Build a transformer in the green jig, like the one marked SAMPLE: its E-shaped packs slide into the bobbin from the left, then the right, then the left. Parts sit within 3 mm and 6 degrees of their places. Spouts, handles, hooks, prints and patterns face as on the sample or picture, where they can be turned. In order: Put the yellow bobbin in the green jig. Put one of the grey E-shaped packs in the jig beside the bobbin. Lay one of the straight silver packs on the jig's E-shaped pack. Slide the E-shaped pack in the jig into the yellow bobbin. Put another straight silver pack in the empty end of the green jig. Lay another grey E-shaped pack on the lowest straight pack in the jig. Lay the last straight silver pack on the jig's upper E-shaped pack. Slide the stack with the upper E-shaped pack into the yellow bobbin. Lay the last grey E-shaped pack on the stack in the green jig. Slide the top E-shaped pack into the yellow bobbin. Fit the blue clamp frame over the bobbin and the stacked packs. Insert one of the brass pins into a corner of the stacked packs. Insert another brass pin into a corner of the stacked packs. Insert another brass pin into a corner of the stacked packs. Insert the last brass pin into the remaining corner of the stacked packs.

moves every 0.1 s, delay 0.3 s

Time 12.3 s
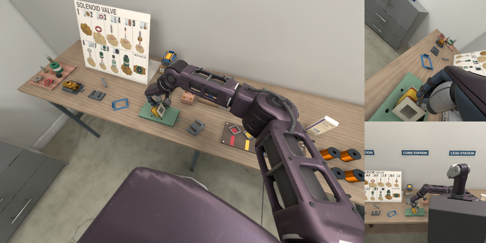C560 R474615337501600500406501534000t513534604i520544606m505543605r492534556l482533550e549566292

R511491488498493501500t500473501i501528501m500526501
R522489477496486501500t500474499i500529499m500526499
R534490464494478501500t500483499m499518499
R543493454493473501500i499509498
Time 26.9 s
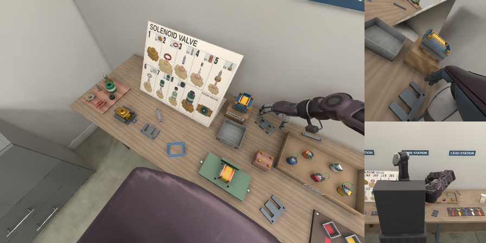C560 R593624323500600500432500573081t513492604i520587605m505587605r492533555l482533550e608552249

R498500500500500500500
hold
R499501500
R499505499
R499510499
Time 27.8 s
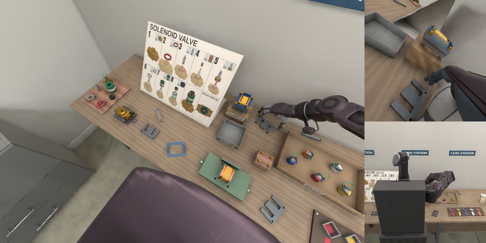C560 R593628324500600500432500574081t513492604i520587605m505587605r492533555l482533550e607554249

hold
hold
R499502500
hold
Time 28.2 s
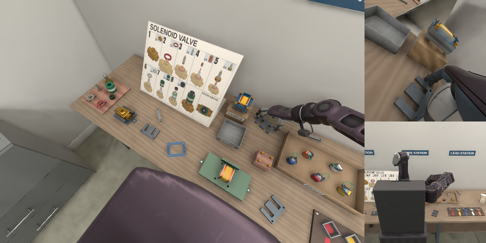C560 R593631324500600500432500573081t513492604i520587605m505587605r492533555l482533550e607557250

Rt500507501i500496500m500494501
Rt500508501
Ri500496500
Ri500495500m500494500
Rt499500500i500495500
Ri500499500
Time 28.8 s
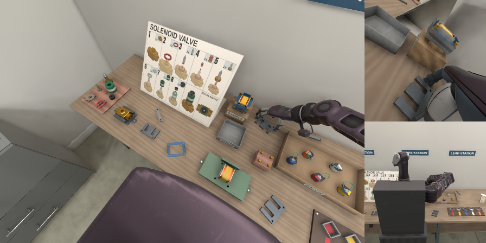C560 R593631324500600501432499574078t513495604i520584606m505587605r492533555l482533550e607558250

Ri500501500m500493501
hold
hold
Rm500494501
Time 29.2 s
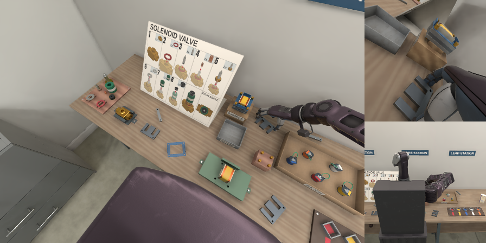C560 R593631324500600501432499574074t513496604i520581605m505584604r492533555l482533550e607558250

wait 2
Rt500506501i500497501m500497501
Rt501518501i499491501m500491500r500501498l500500499
Rt501530499i499485501m500485500r500500497l500500498
Rt502533498i499483501m499483499
Rt502532497i499482500m499484499r500500498l501500498
Rr500500498l501500498
Rt502532497r500500498
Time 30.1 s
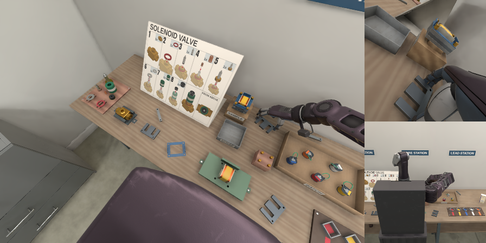C560 R593631324500600501432499574069t513499605i520581605m506580605r492534554l482533549e607558250

Rr500500498l500500498
hold
Rm500485499r500500498l500500498
R499500499
R499496499
R494488495499496500500
R485478490500488500500r500501499l500501499e503483497
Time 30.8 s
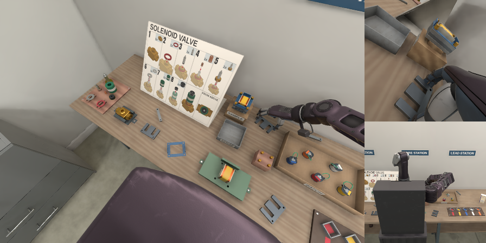C560 R593631324500600501432500573066t512501605i520580605m505579605r492534550l482533545e607557250

R473471483500479500500e504481494
R462470475500470500500e504483493
R454474469500462500500e502488496
R449480465500458500500r500501499l500501499e499490502
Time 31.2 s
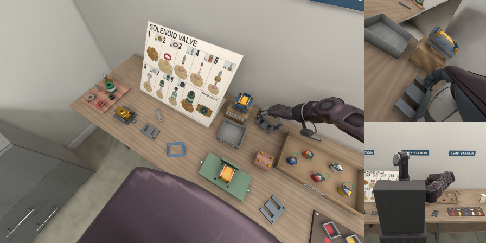C560 R590628322500600500427500568066t512501605i520580605m505579605r492534549l482533544e607554248

R447487464499456500500e496494509
R445491463499455500500e493496515
R444493463499454501500e489495522
R444494462499454501500r499501500e486496526
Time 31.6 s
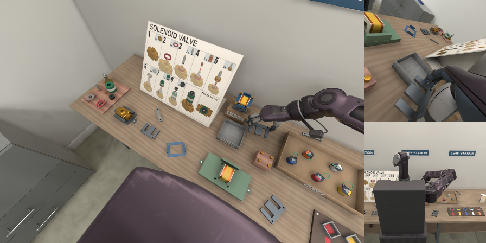C560 R573617310501600501403500525066t512501605i520580605m506579605r492534548l482534543e608548247

R445495462499455500500e480497533
R445497462500454500500e474498538
R448500465500457501500e469502540
R455506469499463501500e467506538
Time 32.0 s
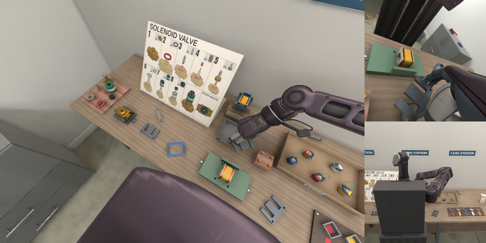C560 R554615297500600500405500470066t512501605i520580605m506579605r492535547l482535543e604546255

R467513477499473500500
R481521487500485500500
R491523494500493500500
R497517498
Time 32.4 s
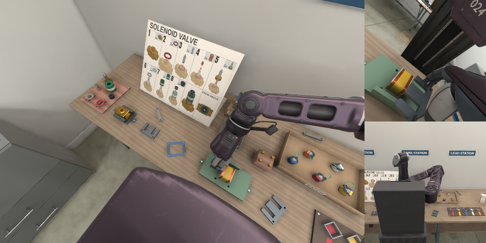C560 R531614281500600500445500417066t512501605i520580605m506579605r491536547l482535543e593545270

R499510499
hold
R499500500
hold
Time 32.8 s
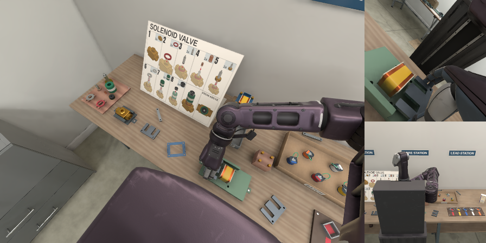C560 R526623277500600500458500409066t512501605i520580605m506579605r491536547l482535542e587552276

hold
R499501501499502499500
R500504502498504497500
R501505501498504497500
R503503500499503497500
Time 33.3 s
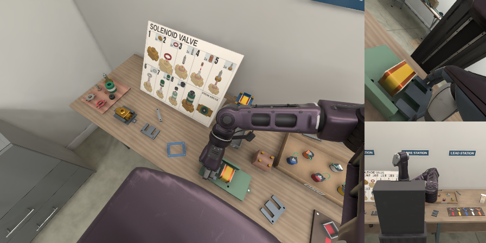C560 R526625277500600500457500410066t512501605i520580605m506579605r491536547l482535542e587553276

R505502498
R506500497
R504500497e504497497
R502501498e500497500
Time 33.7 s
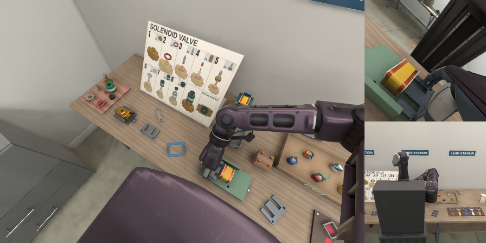C560 R527626277504600498453500412066t512501605i520580605m506579605r491536547l482535542e587554276

hold
R500500499
hold
hold
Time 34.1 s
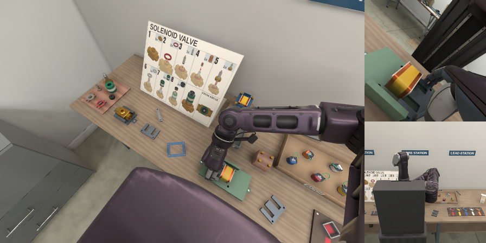C560 R529627277504600498453500412066t512500605i520580605m505579605r491536547l482535542e588553275

hold
R499501500t501516500i499491501m500493500
Rt499500500i500499500m500499500
Rt500498500i500502500m500502500
Rt500497500i500505500m500505500
Rt500497500
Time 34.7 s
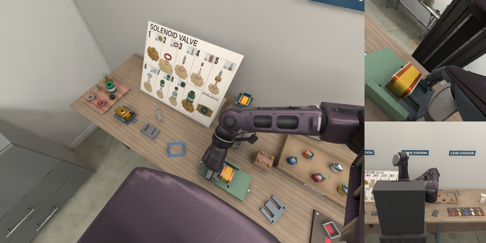C560 R529627276504600498453500412066t512500605i520580605m505579605r491536547l482535542e588553275

hold
Rm500503500
hold
Rt500501501m500502501
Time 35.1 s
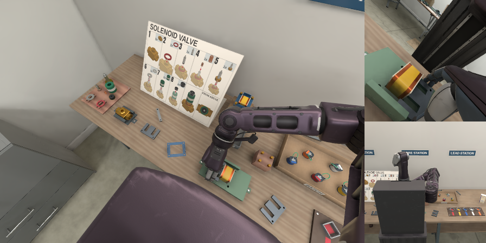C560 R529627276504600497453500412073t512497605i520584605m505581604r491536547l482535542e588553275

hold
R500498500
R500495500m500499500
R499492500m500500499
R499490500t500499500m500501500r500499504l500499501
R499492500m500501500r500499503l500498504
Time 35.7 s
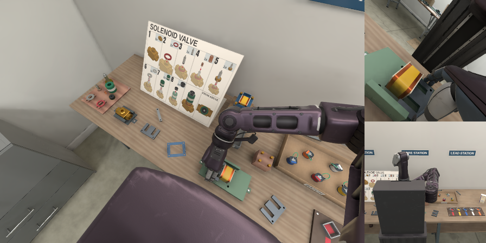C560 R529627276504600498453500412077t512496605i520585605m505585605r491536547l482535542e588553275

Rt501498500r500498506l500499503
Rr500499504l501499505
Rr500499504
Rl501500503
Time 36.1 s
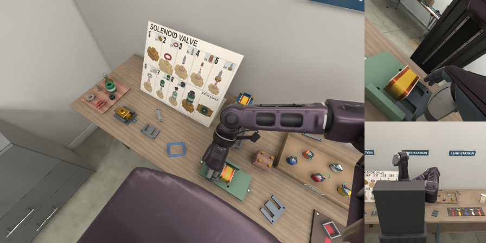C560 R529623277504600498453500412078t512495605i520585605m505586605r491535550l482534544e589551275

Rl500500501
Rt500499500i499501500m499494500
Rt500498500i497502500m499474494
Rt500497499i494503499m499456476
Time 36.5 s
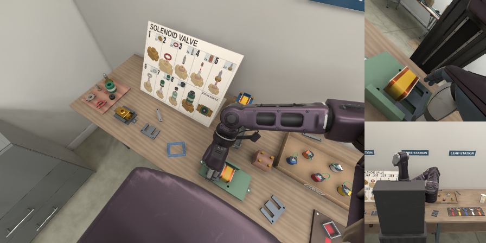C560 R529623276504600498453500412079t513494605i520585605m505586605r491534555l482533549e589551275

Rt500496499i494502499m500460462l500500501
Rr500500501
hold
Rm501498494
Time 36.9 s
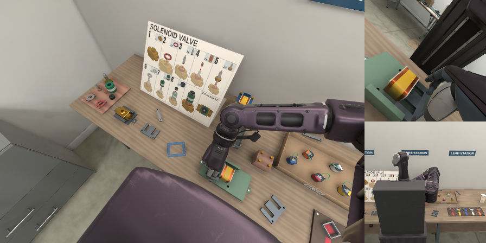C560 R529623276504600498453500412064t513492604i516588605m504550591r491533555l482533549e589551275

Rm501500495
R499498500t500501500i500499500m500500496
R501493501500501500500t500508502i500492502r500500499
R506487502500503501500t500503501i500498501r501500500
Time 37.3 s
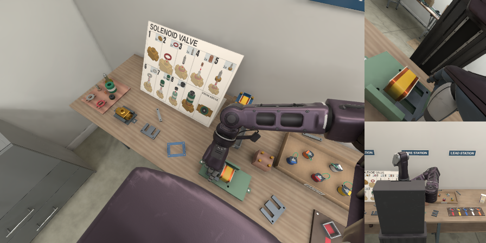C560 R529623276504600498453500412060t513489603i513588604m505536565r491533556l482533550e589551275

R520482505501509502500
R535479509503514504500e531485465
R550484514504520505500e539489450
R559492517505524506500r499500500e536497445
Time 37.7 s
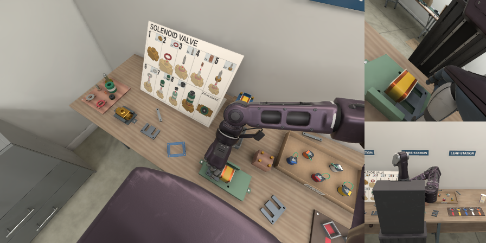C560 R531620277503600498450500413054t513494604i513585605m505537562r492533555l482533550e590549273

R565498518506527506500e531503443
R566501518507527505500e524506447
R565503518508527504500e517508454
R565503518508527503500e511506464
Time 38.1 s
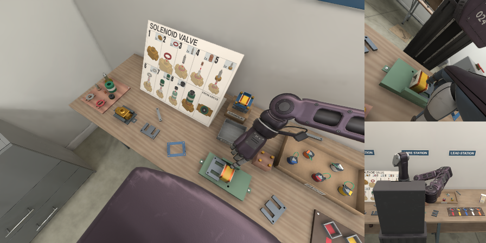C560 R552614283495600504427499432056t513493604i513586605m505537562r492533556l482533550e604545255

R565504518508527502500
R565504519509527502500
R565505519509527501500
R564505519509527500500
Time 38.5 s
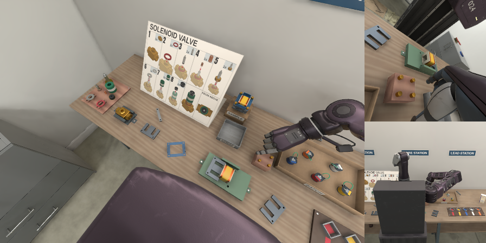C560 R579615291493598517406499465056t513493604i513586605m505537562r491533556l482533550e612548236

R563506519509528499500e500507496
R563507519509528498500
R559510519508525497500
R551514517507522497500
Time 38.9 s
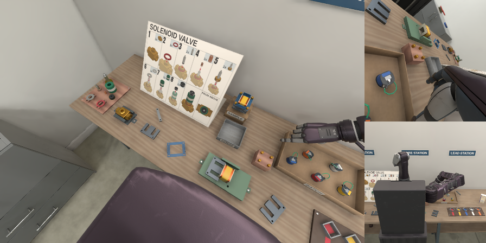C560 R603617298499596529400499498056t513493604i513586605m505537562r491533556l482533550e613553228

R537516514506517497500
R522514509504511498500e495518508
R509508505e496513505
R501503502500502499500
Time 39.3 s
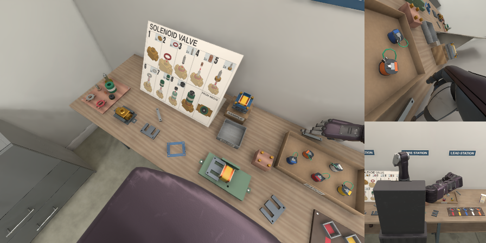C560 R631622306515591538407499537056t513493604i513586605m505537562r491533556l482533550e612558231

hold
hold
hold
hold
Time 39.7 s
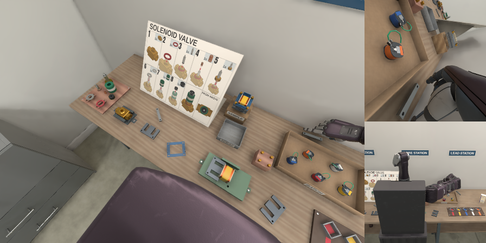C560 R636625307518590539410500543056t513493604i513586605m505537562r491533556l482533550e611563234

hold
R498498501
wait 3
R499503499501499500500
R499508499
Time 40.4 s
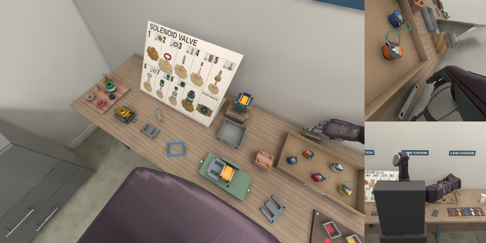C560 R635624308519590539410500543056t513493604i513586605m505537562r491533556l482533550e611562234

R499513499501499501500
R498515499500499501500
R498512500
R499508500
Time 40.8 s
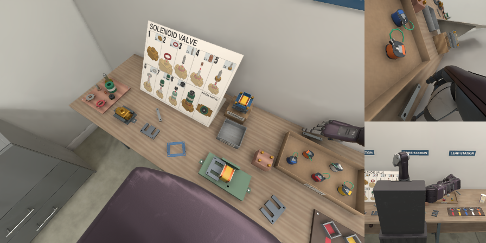C560 R635627308518590540409499542056t513493604i513586605m505537562r491533556l482533550e611564234

R499504500
hold
hold
Rt501506500i500494500
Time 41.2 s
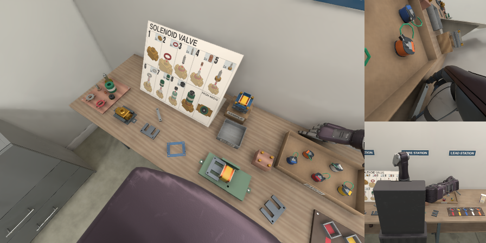C560 R635631307517590540409499542056t513493604i513586605m505537562r491533556l482533550e609567236

hold
Ri500494500
Rt501507501i500493501
Rt501508501i500492501
hold
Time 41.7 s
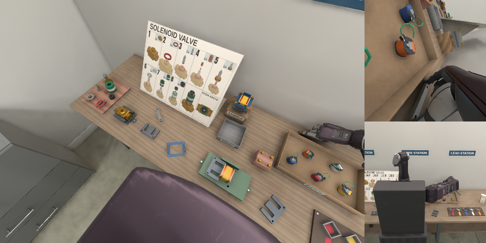C560 R635631308517590540409499542053t512494604i513582605m505537562r491533556l482533550e610567237

Rt502504501i501497501
Rt502508501i501493501m500500499r500501499l501500499
Rt502513501i501488501m500500497r500500497l501500498
Rt502515501i501486500
Rm500500497l501500498
Rm500500497r500500498l501500498
Ri501487501r500500498
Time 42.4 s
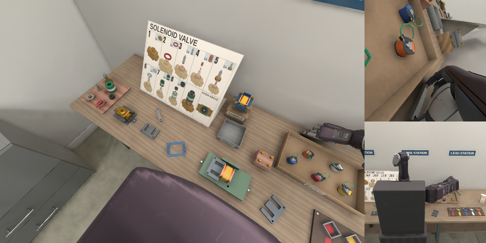C560 R635631308517590540409499542047t511498604i512578605m505537561r491534555l482533549e610567237

hold
Rm501500497r500500498l500500498
R499500500
R499497500
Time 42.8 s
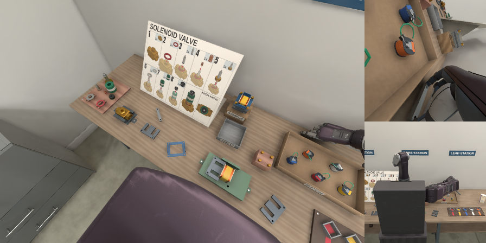C560 R635631308517590540409499542047t511498604i512578605m505537557r492533552l483533546e610567237

R498492499m500501498r500501498l500501498
R493481498500498500500
R485472496501494500500
R471470491501489500500
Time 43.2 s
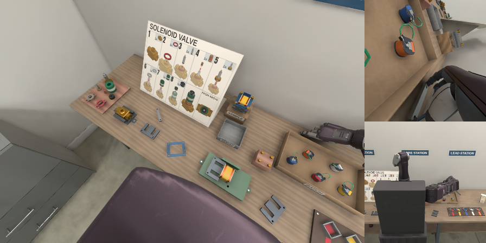C560 R635631307517590540409499542046t512498604i512578605m506537554r492533550l482533545e609567236

R458474487500484500500t500515501r500501499l500501499
R447482484500480500500
R440488482500477500500
R438492482500475501500
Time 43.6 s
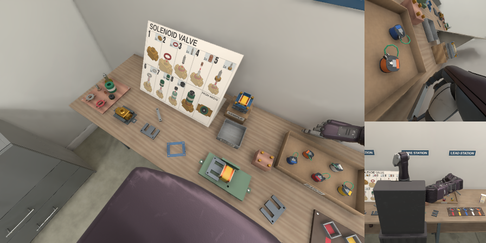C560 R627621305513590542405499532047t512498604i513578605m506538553r492534548l482534543e612561229

R438494482499475501500t500514501r500501499
R437496482499475501500e500498496
R438496482500476500500e500498501
R438496482500476501500e500498506
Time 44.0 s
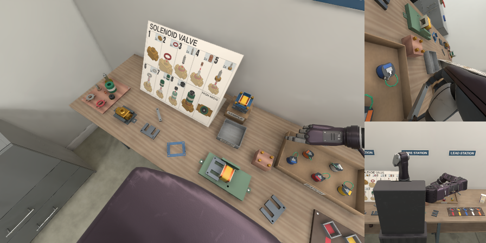C560 R603616298499590544400499500047t512499604i513578605m506538553r492535548l482535543e614558220

R437496482500475501500e500498511
R437496482500475501500
R437497483499475500500
R437498483499476500500
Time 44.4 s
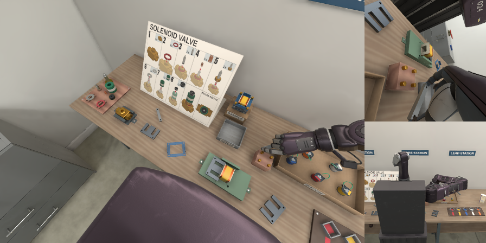C560 R580615292486590542404499470047t512499604i513578605m506538553r492536547l482535542e614557220

R437499483500476501500
R440503483500477501500e489506541
R443508484500478500500
R454514487500482500500t499514501
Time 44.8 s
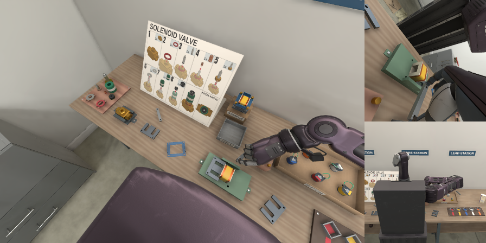C560 R551613283472590533423499436047t512499604i513578605m506538553r492536547l482535542e613558230

R466519491500487501500
R481518495500493501500
R492513498500497500500
R498507499
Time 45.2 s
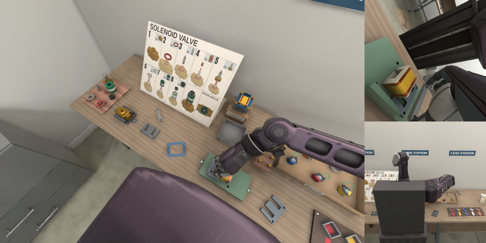C560 R530618277463590524444499417047t512499604i513578605m506538553r492536547l482535542e608562246

hold
hold
hold
hold
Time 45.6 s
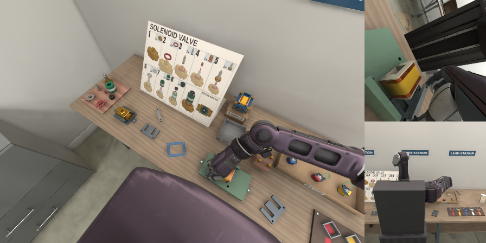C560 R527623276462590522448499415047t511499604i513578605m506538553r492536547l482535542e604566251

hold
R500500500
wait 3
R499502500499501499500
R499504501
R498505501499501499500
R498504500500501499500
R499502500
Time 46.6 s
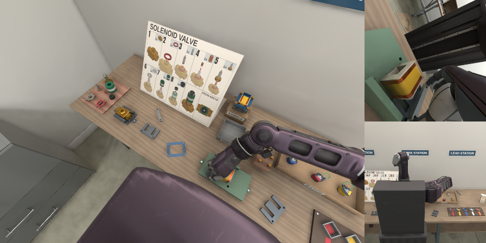C560 R527623276462590522448499415047t511499604i513578605m506538553r492536547l482535542e605567251

hold
hold
Rt501507501i501493501
Rt501500500i500500501
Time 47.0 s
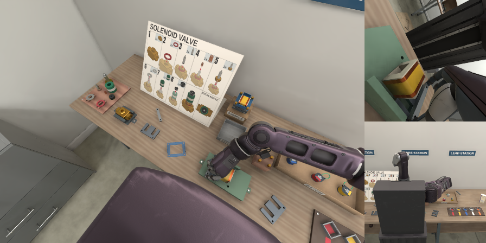C560 R527625276464591522446499416047t511499604i513578605m506538553r492536547l482535542e604567251

Rt500498500i500502500
Rt500496500i500504500
Rt500496500
Ri500503500m500500501r500500501l500500501
Rm500499504r500500503l500499503
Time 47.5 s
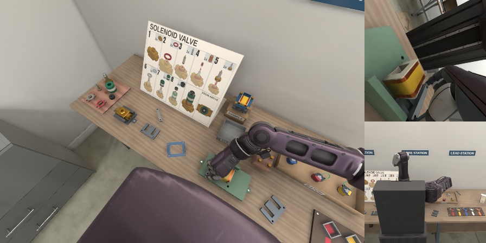C560 R527625277464590522446499416050t511497604i513581606m506538553r492536547l482535542e604567251

Rt501500500i500501500m500498506r500499503l501498503
Rm500499506r500498505l500499503
Rm500500505r500500503
R499498500r500500503l500500502
